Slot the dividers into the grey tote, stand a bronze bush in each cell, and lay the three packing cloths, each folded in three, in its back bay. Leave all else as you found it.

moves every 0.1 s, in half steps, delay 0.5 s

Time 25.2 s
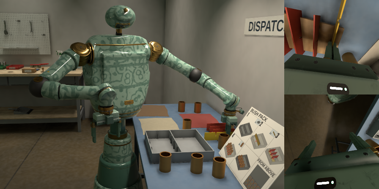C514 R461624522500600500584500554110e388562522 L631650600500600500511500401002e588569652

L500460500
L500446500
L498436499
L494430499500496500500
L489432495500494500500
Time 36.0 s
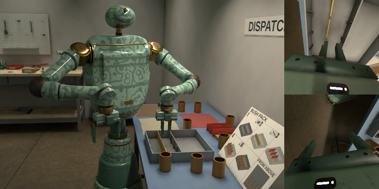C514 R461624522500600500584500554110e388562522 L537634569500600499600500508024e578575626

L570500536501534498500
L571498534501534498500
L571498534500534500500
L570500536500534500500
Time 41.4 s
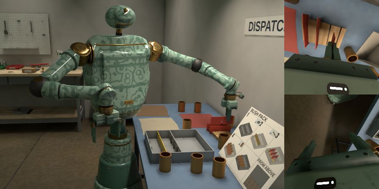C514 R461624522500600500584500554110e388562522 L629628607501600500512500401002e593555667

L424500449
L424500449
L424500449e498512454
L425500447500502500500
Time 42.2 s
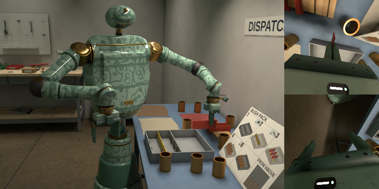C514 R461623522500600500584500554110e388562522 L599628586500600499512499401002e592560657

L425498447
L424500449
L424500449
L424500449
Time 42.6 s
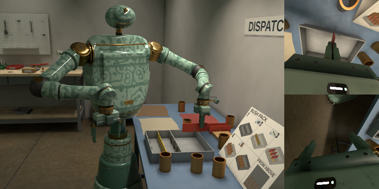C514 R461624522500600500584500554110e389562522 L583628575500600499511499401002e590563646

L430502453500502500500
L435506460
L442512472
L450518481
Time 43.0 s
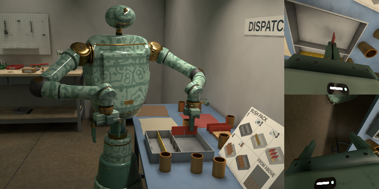C514 R461624522500600500584500554110e389562522 L565629563500600500511500401002e585568630

L461520490
L472520497
L481514500
L487508499
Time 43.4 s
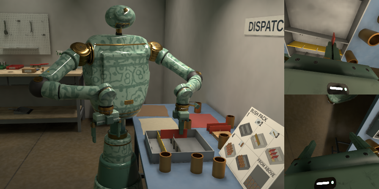C514 R461624522500600500584500554110e389562522 L552630554500600500510500401002e579569620

hold
hold
hold
hold
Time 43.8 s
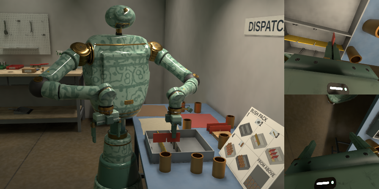C514 R461624522500600500584500554110e389562522 L543634551500600500510500401002e575572616

hold
hold
L501500503
hold
hold
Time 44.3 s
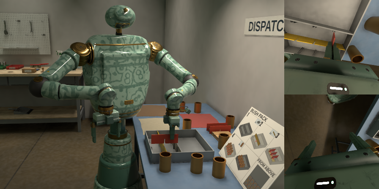C514 R461624522500600500584500554110e388562522 L541635551500600500510500401002e574573615

hold
L500500500
L500504500
L500508500
L500510500
L500510500
L500510500
L499510502
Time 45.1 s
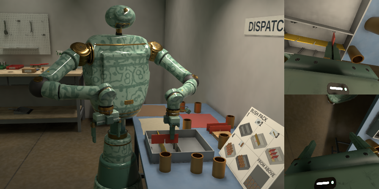C514 R461624522500600500584500554110e388562522 L542635551500600500510500401002e574573616

L499510502
L500510500
L500498500
hold
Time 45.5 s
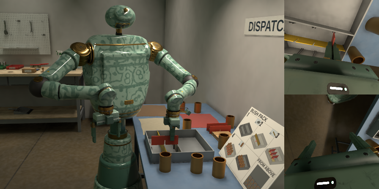C514 R461624522500600500584500554110e388562522 L542637551500600500510500401002e573574616

hold
hold
hold
hold
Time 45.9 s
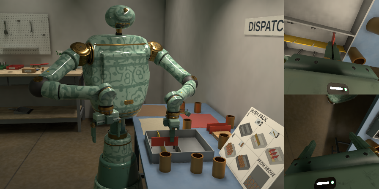C514 R461623522500600500584500554110e388562522 L541639551501600500510500401002e573575616

L500502500
hold
hold
hold
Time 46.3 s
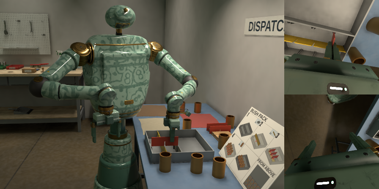C514 R461624522500600500584500554110e388562522 L542638551500600500510500401002e573575616

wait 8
L497502501
L497504501
L497506501
L500506500
L500506500
L499510502
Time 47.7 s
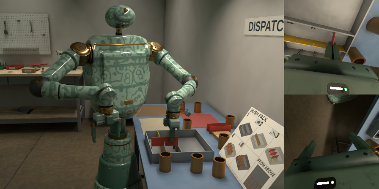C514 R461624522500600500584500554110e388562522 L542639551500600500510500401002e573575616

L499510502
L499510502
L499512502500500500500
L499512502
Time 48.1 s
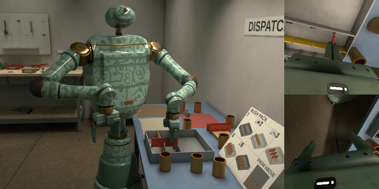C514 R461624522500600500584500554110e388562522 L541640551500600500510500401002e572575616

L501510503
L501510503
L501512503
L499512502
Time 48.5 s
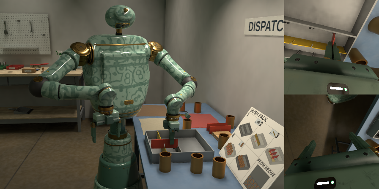C514 R461624522500600500584500554110e388562522 L541642551500600499510499401002e572576616

L499510502
L499510502
L501510503
L501510503
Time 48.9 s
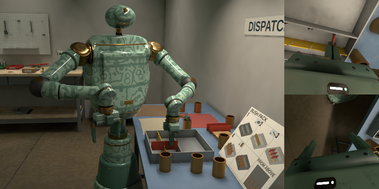C514 R461624521500600500584500554110e388562522 L541644551500600499510499401002e571578616

L501510503
L499512502
L498512503
L498510503
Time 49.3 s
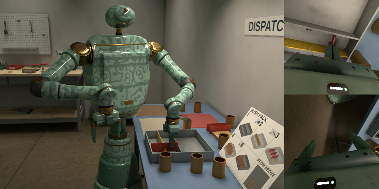C514 R461624522500600500584500554110e388562522 L541647551500600499510499401002e570579616

L501510503
L501512503
L501510503
L498510503
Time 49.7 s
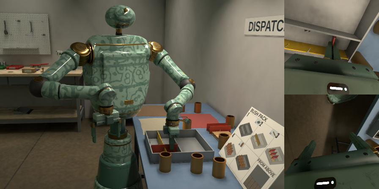C514 R461624522500600500584500554110e388562522 L541649551500600499510499401002e569579616

L498510503
L500500500500500500500
L499500502
hold
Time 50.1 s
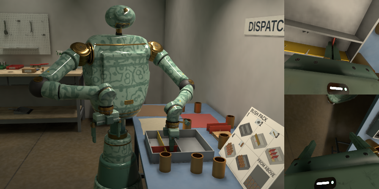C514 R461624522500600500584500554110e388562522 L541651551500600499510499401002e568580616

hold
hold
hold
L499500502502500501522
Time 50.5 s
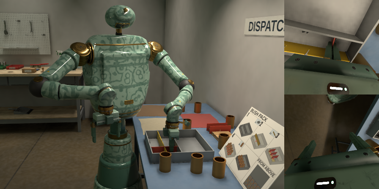C514 R461624522500600500584500554110e388562522 L541652551500600499510499401002e568581616

hold
hold
L499498502
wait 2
L502492501
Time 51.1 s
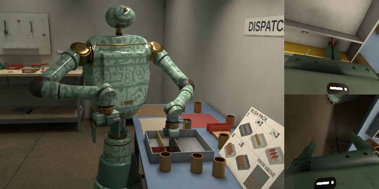C514 R461624522500600500584500554110e388562522 L541652551500600499510499401007e568581616

L502482501
L504468500
L507456500
L514444499
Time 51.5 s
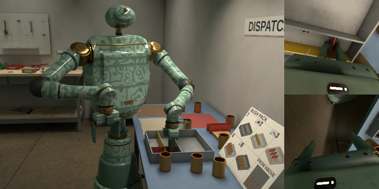C514 R461623522500600500584500554110e388562522 L541652551500600500510500401024e568581616

L524438503
L535440512
L547450522
L556464534
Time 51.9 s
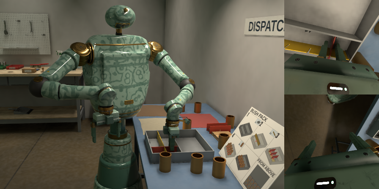C514 R461624522500600500584500554110e388562522 L542648551500600500510500401024e570579616

L562476545
L563488555
L564496560
L566498561
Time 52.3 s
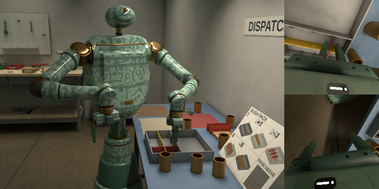C514 R461624522500600500584500554110e388562522 L548635553500600499510499401024e578572620

L566498561
L565500563
L565500563
L563500562
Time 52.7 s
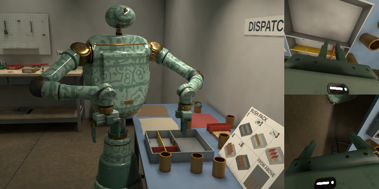C514 R461624522500600500584500554110e388562522 L559630561500600499510499401024e584568629

L566498561500498500500
L566498561
L566498561
L566498561
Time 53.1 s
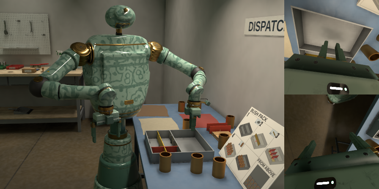C514 R461624522500600500584500554110e388562522 L573630574500600499510499401024e589565644

L566498561
L565498563
L565498563
L565500563
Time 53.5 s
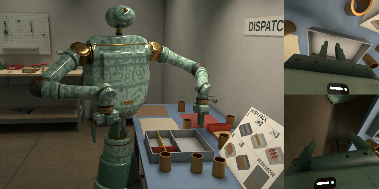C514 R461624522500600500584500554110e388562522 L587630587500600499511499401024e592560657

L566498561
L564498560
L564500560
L565504559
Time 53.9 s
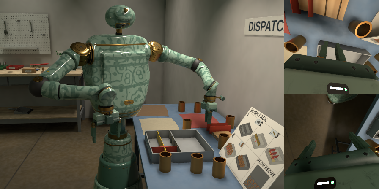C514 R461624522500600500584500554110e388562522 L601629600500600499511499401024e593554669

L564510553501498498500
L559522541
L554534531
L542546519
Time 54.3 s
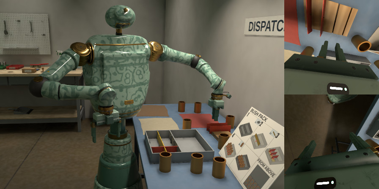C514 R461623522500600500584500554110e388562522 L615629613500600499511499401024e592549676

L531552510
L518552504
L511548502
L503540499
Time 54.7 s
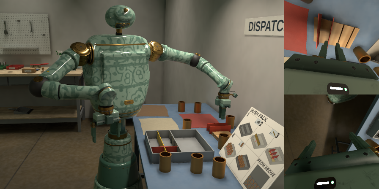C514 R461623522500600500584500554110e388562522 L629632623500600500512500401024e591548678

L499532497
L498524499
L500516500
hold
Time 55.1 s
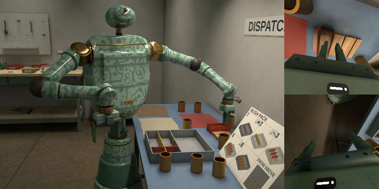C514 R461623522500600500584500554110e388562522 L636642626500600500512500401024e591555673

hold
hold
L499500502500500500476
hold
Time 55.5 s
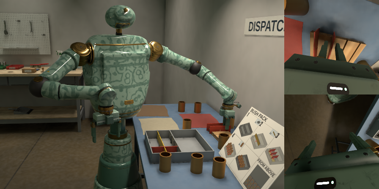C514 R461623522500600500584500554110e388562522 L636649626500600500512500401024e590559670

hold
L500498500
hold
hold
